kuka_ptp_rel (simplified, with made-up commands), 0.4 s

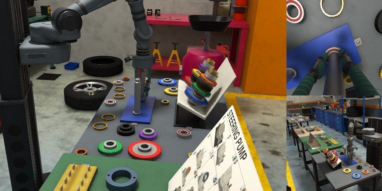R joints 52 -69 54 110 -5 19 13, 493 -22 14, 0 0 -100, 0 100 0, 34. Torso joints 825. Base. Camera 216 -1430 583, 18 91 -38, 98 -19 2

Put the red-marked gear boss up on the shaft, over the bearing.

PTP_REL {A1 -0.21, A2 0.29, A3 -4.21, A4 1.52, A5 -0.59, A6 3.04, A7 -1.02}
GRIP(67.3)
